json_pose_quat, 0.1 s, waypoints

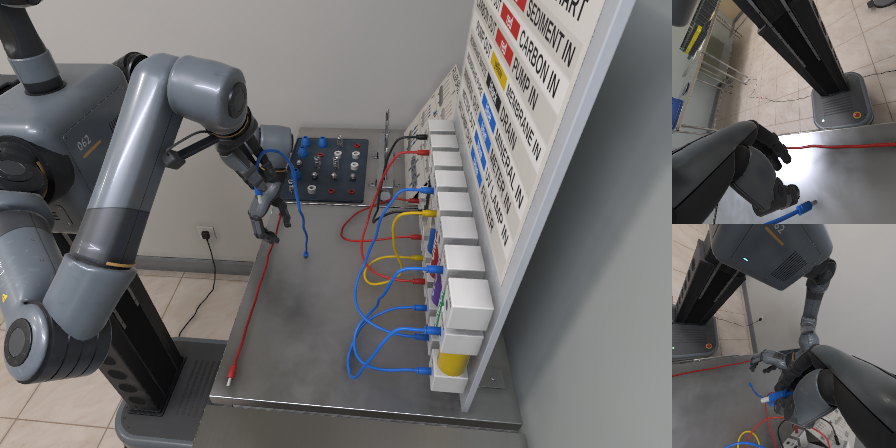R 458 -120 382, 36 8 -93, -55 83 -14, 4, tips 15 38 123, 25 60 126, 6 57 124, -13 51 120. L 420 67 103, 39 -1 -92, 73 62 30, 29, tips 17 -24 123, 26 -69 125, 6 -70 124, -15 -70 121. Base. Camera 663 -668 791, -10 74 -67, 99 10 -3
{"right": {"position": [0.458, -0.120, 0.382], "rotation": [0.189, -0.294, 0.937, -0.016], "gripper": 0.004, "thumb": [0.015, 0.038, 0.123], "index": [0.025, 0.060, 0.126], "middle": [0.006, 0.057, 0.124], "ring": [-0.013, 0.051, 0.120]}, "left": {"position": [0.420, 0.067, 0.103], "rotation": [0.183, 0.430, 0.880, 0.082], "gripper": 0.029, "thumb": [0.017, -0.024, 0.123], "index": [0.026, -0.069, 0.125], "middle": [0.006, -0.070, 0.124], "ring": [-0.015, -0.070, 0.121]}, "base": [0.000, 0.000, 0.000]}

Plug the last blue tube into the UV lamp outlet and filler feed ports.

{"right": {"position": [0.459, -0.119, 0.381], "gripper": 0.000, "thumb": [0.018, 0.051, 0.118], "index": [0.024, 0.048, 0.122], "middle": [0.006, 0.054, 0.123], "ring": [-0.013, 0.050, 0.119]}, "left": {"position": [0.449, 0.060, 0.083], "rotation": [0.166, 0.413, 0.894, 0.061], "thumb": [0.017, -0.024, 0.124], "index": [0.026, -0.070, 0.125], "ring": [-0.015, -0.069, 0.121]}, "base": [0.000, 0.000, 0.001]}
